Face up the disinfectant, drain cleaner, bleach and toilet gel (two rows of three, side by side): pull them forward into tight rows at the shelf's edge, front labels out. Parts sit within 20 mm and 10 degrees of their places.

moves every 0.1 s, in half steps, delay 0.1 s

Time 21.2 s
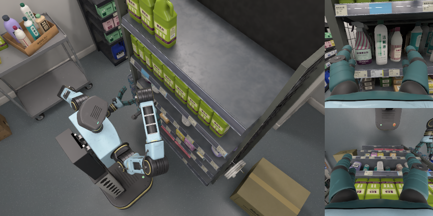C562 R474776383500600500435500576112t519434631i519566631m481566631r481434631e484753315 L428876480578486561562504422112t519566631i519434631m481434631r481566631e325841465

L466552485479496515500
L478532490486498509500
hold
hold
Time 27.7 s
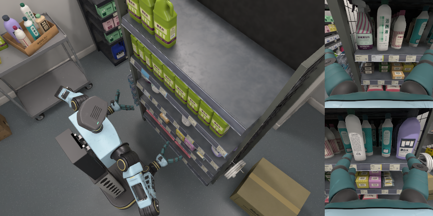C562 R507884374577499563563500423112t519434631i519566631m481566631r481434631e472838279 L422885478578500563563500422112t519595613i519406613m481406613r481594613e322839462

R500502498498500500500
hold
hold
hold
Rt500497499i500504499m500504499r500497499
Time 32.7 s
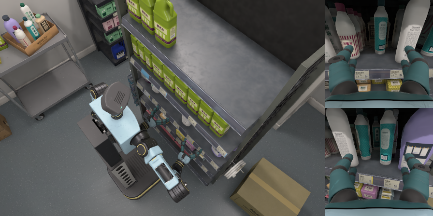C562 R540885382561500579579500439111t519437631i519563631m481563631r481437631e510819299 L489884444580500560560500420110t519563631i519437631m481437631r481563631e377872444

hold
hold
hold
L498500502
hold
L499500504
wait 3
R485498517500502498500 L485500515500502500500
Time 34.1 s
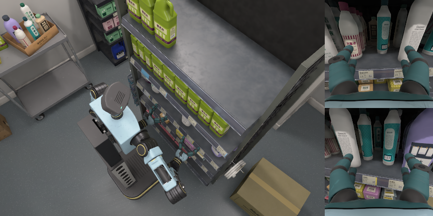C562 R535885387563500578578499437111t519437631i519563631m481563631r481437631e507823298 L485885449582500557557500418110t519563631i519437631m481437631r481563631e373871448

R423500593500510500500 L464500544e467480550
R428498588500510500500 L477500527
R435498579500508500500 L489500515500502500500
R446498564500506500500
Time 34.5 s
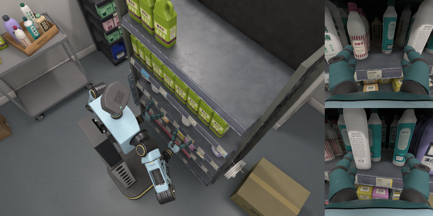C562 R524885401568500573573499432111t519437631i519563631m481563631r481437631e494839298 L480885455583500555555500417110t519563631i519437631m481437631r481563631e366868456

R459498549
R472500532
hold
hold
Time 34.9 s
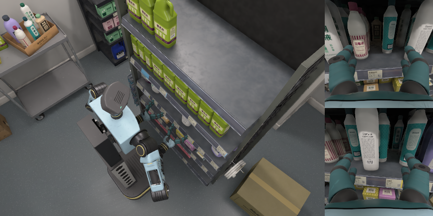C562 R518885409570499571571499430111t519437631i519563631m481563631r481437631e485849302 L479885456584500555555500416110t519563631i519437631m481437631r481563631e366867457

hold
hold
L517500505
L537500511500502500500
L564502515500504500500
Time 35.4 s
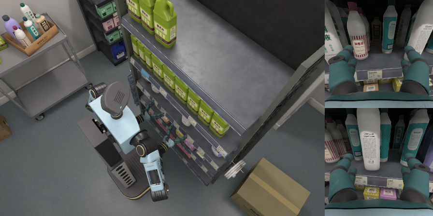C562 R517885409570500572572499430111t519437631i519563631m481563631r481437631e485850302 L481885456584500555555500416110t519563631i519437631m481437631r481563631e366868456

L586506521500506500500t500494500i500506500m500506500r500494500
L599510523500508500500t500487500i500512500m500512500r500488500
L605514523500508500500t500488500
L599512523498508500500t500499500i500501500m500501500r500499500
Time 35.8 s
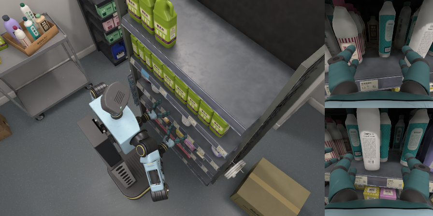C562 R517885409570500572572499430111t519437631i519563631m481563631r481437631e485850302 L494886459585499553553500415094t519554631i519444632m481444632r481556631e375871455

L588508521498508500500t500493501i500511501m500511501r500489501
L571502516t500497500i500504500m500504500r500496500
L553500511t500490501i500513501m500513501r500487501
L532500508t500482499i500526498m500526498r500474498
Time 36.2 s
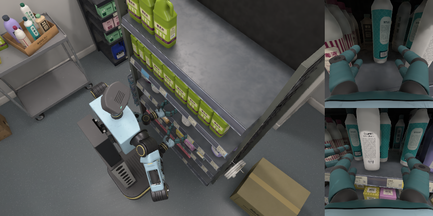C562 R517885409570500572572499430111t519437631i519563631m481563631r481437631e485850302 L508887462587499550550500413080t519548632i519452632m481452632r481548632e387874455

Lt500496500i500505500m500505500r500495500
L504500501500502500500t500507499i500492499m500492499r500508499
R498498500
Li500489499m500489499r500511499
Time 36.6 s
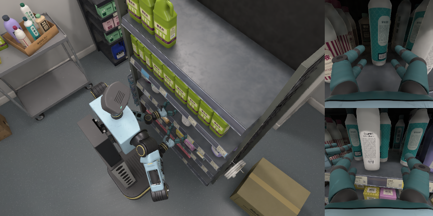C562 R517885409570500572572499430111t519437631i519563631m481563631r481437631e485850302 L511887463587500549549500413070t519545631i519458632m481458632r481542632e391874455

hold
L505498505
L515498511500502500500
L533498522500504500500e528500517
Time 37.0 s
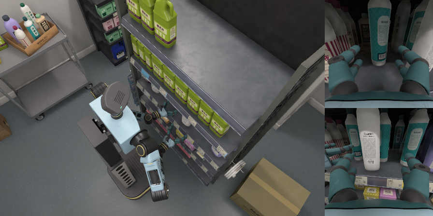C562 R517885409570500572572499430111t519437631i519563631m481563631r481437631e485849302 L512887463587499549549500413081t519549631i519451631m481451631r481549631e391874455

L550500533500506500500e542498524
L565498540500508500500e554496526
L575500546500510500500e563492526
L574498544498510502500e562490524
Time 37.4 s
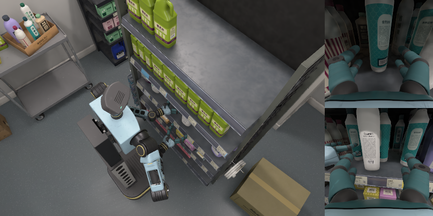C562 R517885409570500572572499430111t519437631i519563631m481563631r481437631e485850302 L520887468589499546546500411082t519549631i519451631m481451631r481549631e397874458

L567498539498508502500
L556498531498506502500
L544498524500506500500
L530498516
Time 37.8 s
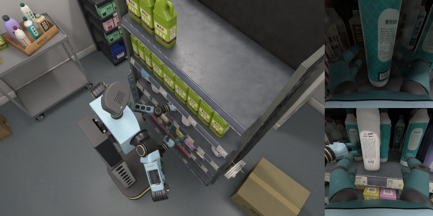C562 R518885409570500572572499430111t519437631i519563631m481563631r481437631e485850302 L531887474591500542542500409082t519549631i519451631m481451631r481549631e406872461

L516498509
hold
hold
Lt500488500i500512500m500512500r500488500
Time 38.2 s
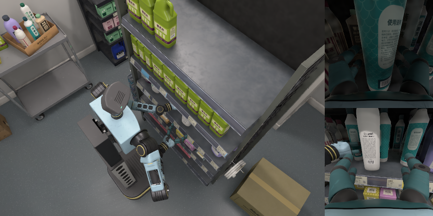C562 R517885409570500572572499430111t519437631i519563631m481563631r481437631e485850302 L535887475591500541541500409082t519549631i519451631m481451631r481549631e410871462

hold
Lt500488500i500511500m500511500r500488500
Lt500489500i500511500m500511500r500488500
Lt500496500i500506500m500506500r500494500
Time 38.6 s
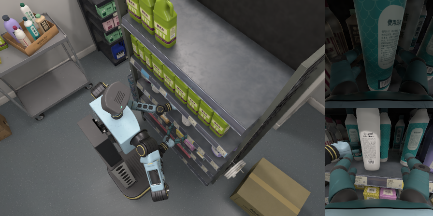C562 R518885409570500572572499430111t519437631i519563631m481563631r481437631e485850302 L535887475591500541541500409060t519538631i519462631m481462631r481538631e410871463

Lt500487498i500520497m500520497r500480497
Lt500479495i500533491m500533491r500468491
Lt500476494i500536489m500535489r500465489
L496496501m500535489
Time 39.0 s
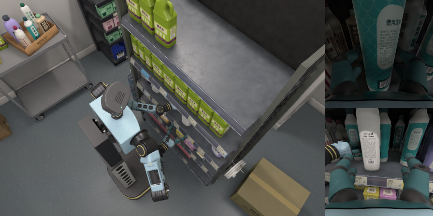C562 R518885409570500572572499430111t519437631i519563631m481563631r481437631e485850302 L535887475591500541541500409055t519535631i519464631m481464631r481535631e410871462

L496492501t500478495r500467490
L496490501t500479495
hold
hold
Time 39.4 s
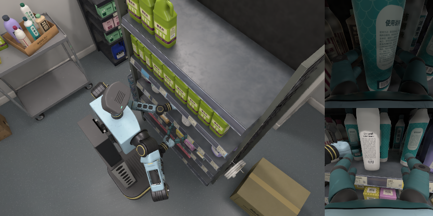C562 R518885409570500572572499430111t519437631i519563631m481563631r481437631e485850302 L535887476591500541541500409054t519534630i519464631m481464631r481534631e410871462

L498492498
hold
hold
L484496501500496500500
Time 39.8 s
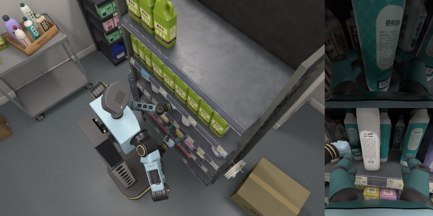C562 R518885409570500572572499430111t519437631i519563631m481563631r481437631e485850302 L535886475591500541541500409054t519534630i519464631m481464631r481534631e410871462

L468496503500490500500
L444496503500482500500
L425494503500474500500
L405494503500466500500
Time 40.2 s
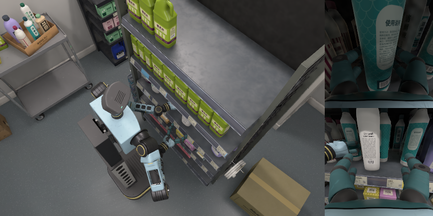C562 R518885409570500572572499430111t519437631i519563631m481563631r481437631e485850302 L529886476589500546546500411054t519534630i519464631m481464631r481534631e407872461

L391494504500460500500e435512464
L387496505500458498500
L391496506500460498500
L405496505502466498500
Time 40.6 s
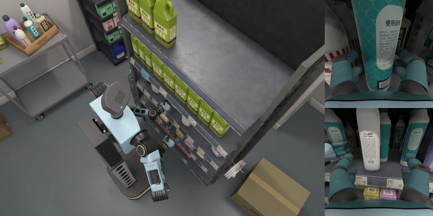C562 R517885409569500572572499430111t519437631i519563631m481563631r481437631e485850302 L513886477578501563563500422054t519534630i519464631m481464631r481534631e396874456

L419496504502470500500
L436496505502476500500
L452498504500482500500
L468502503500488500500
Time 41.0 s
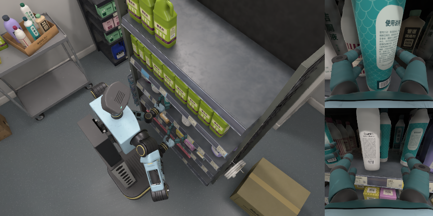C562 R518885409570500572572499430111t519437631i519563631m481563631r481437631e485850302 L500886478567500574574500433054t519534630i519464631m481464631r481534631e389875451

L482510502t500484497i500528493m500527493r500475494
L492508500t500495499i500510499m500509499r500491499
Lt500501500i500499500m500499500r500501500
Lt500503500i500497500m500497500r500503500
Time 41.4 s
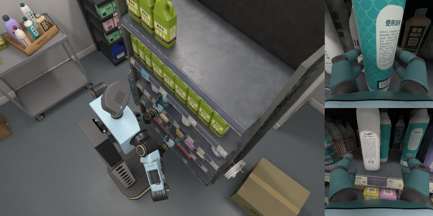C562 R517885409570500572572499430111t519437631i519563631m481563631r481437631e485850302 L497887479564500577577500436056t518535630i519463631m481463631r481535631e388875450

Lt500504500i500495500m500495500r500505500
Lt500513501i500487500m500488500r500513500
Li500489500
Lt500508500i500494499m500493499r500508500
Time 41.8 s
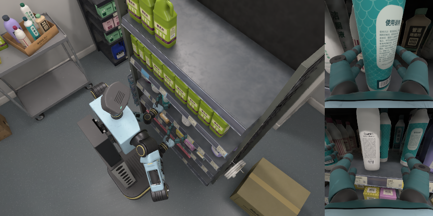C562 R517885409570500572572499430111t519437631i519563631m481563631r481437631e485850302 L497887478564500577577500436073t518544631i519455632m481456632r481543631e388875450

Lt500501500
Lm500501500
Lm500501500
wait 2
L488500490500502500500
L473500479500506500500
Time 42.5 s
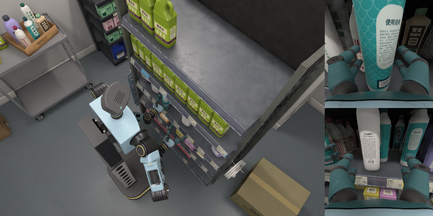C562 R517885409570500572572499430111t519437631i519563631m481563631r481437631e485850302 L497887478564500577577500436079t518548631i519452631m481452631r481548631e388875450

L450500467500510500500
L430500466500514498500
L405500483500516498500e400468541
L387500509502520498500t500504500i500497500m500497500r500503500
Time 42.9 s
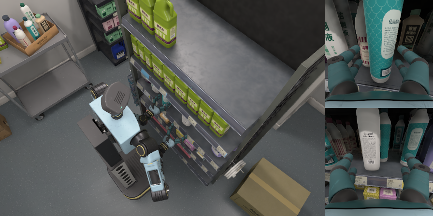C562 R517885409570500572572499430111t519437631i519563631m481563631r481437631e485850302 L489888474568501573573500432079t518548631i519452631m481452631r481548631e381874450

L377500538502520500500
L377500556502520500500t500505500i500494500m500494500r500505500
L381498567500518500500t500504500i500495500m500494500r500505500
L388498572500516500500
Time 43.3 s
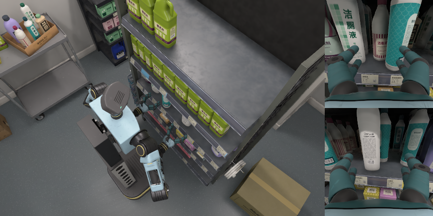C562 R517885409569500572572499431111t519437631i519563631m481563631r481437631e485850302 L470888479576500565565500424088t518552631i519448631m481448631r481552631e362864462

L400498568500514498500t500502500
L414498561502512498500m500499500
L431498551502508498500
L447498540502506500500
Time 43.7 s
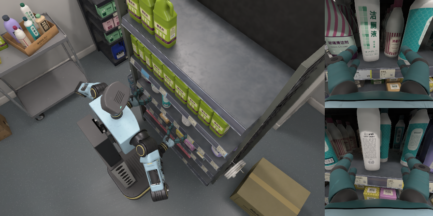C562 R517885409569500572572499431111t519437631i519563631m481563631r481437631e485850302 L455888489582500558558499418093t518555631i519446631m481445631r481554631e350848476

L466498525
hold
hold
L498500502
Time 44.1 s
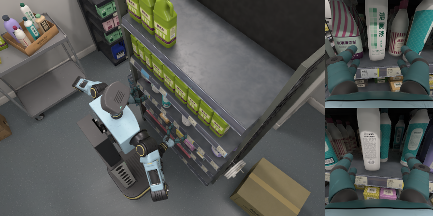C562 R517885409570500572572499430111t519437631i519563631m481563631r481437631e485850302 L450887493583500556556500417093t518555631i519446631m481445631r481554631e348840482

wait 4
L502500498
hold
hold
hold
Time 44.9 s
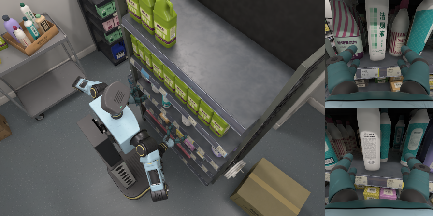C562 R517885409570500572572499430111t519437631i519563631m481563631r481437631e485850302 L450888493583500556556500417093t518555631i519446631m481445631r481554631e348840482

hold
B500497500
B500489500
B500477500
B500465501
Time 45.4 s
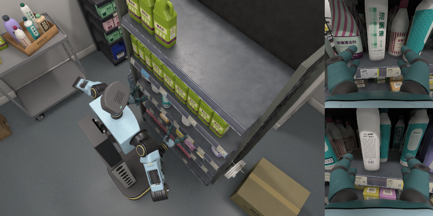C562 R518885409570500572572499430111t519437631i519563631m481563631r481437631e486850301 L450888492583500556556500417093t518555631i519446631m481445631r481554631e349840480

B500454501
B500446501
B500440500
B500437501
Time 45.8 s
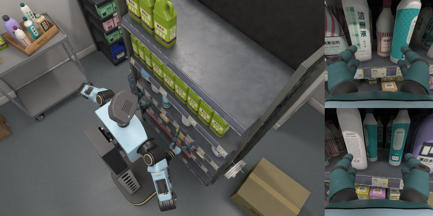C562 R530885394569500572572499431111t519437631i519563631m481563631r481437631e498849287 L462888477583500556556500417093t518555631i519446631m481445631r481554631e360840466

B500436501
B500438501
B500443501
B499449501
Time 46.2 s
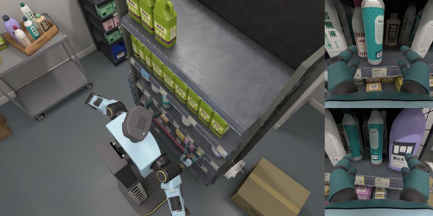C562 R547885373569500572572499431111t519437631i519563631m481563631r481437631e515850266 L479888456582500557557500418093t518555631i519446631m481445631r481554631e377840445

B499458500
B500469500
B501481500
B500492500
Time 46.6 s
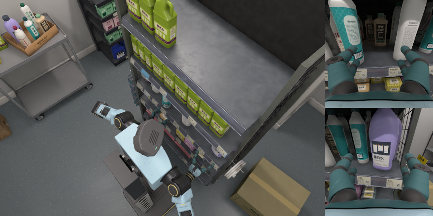C562 R559885358569500572572500431111t519437631i519563631m481563631r481437631e527850252 L491887441582500557557500418093t518555631i519446631m481445631r481554631e389840431

hold
hold
hold
hold
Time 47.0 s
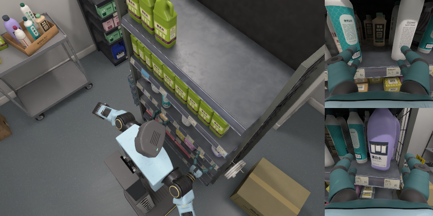C562 R560885358569500572572499431111t519437631i519563631m481563631r481437631e528850250 L492888441582500557557500418093t518555631i519446631m481445631r481554631e390840429

L506498499
L519500512
L539500529
L565500548
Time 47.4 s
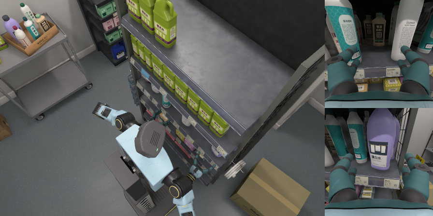C562 R560885357569500572572499431111t519437631i519563631m481563631r481437631e528850250 L493888441582500557557500418093t518555631i519446631m481445631r481554631e390841429

L587500564
L601498575
L609498584
L610498588
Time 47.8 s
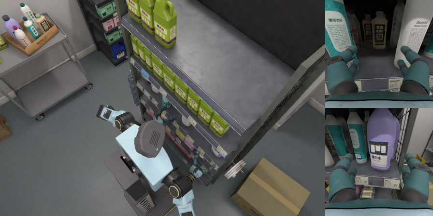C562 R560885357569500572572499431111t519437631i519563631m481563631r481437631e528850250 L505888450582499557557500418093t518555631i519446631m481445631r481554631e396848428

L610498586
L602496577e579540514
L593496565
L578496549498502502500
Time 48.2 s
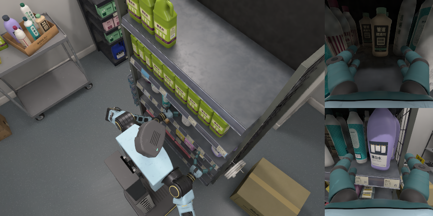C562 R560885357569500572572499431111t519437631i519563631m481563631r481437631e528850250 L522888464582499557557500418093t518555631i519446631m481445631r481554631e408856429

L560498535
L537498519
hold
hold
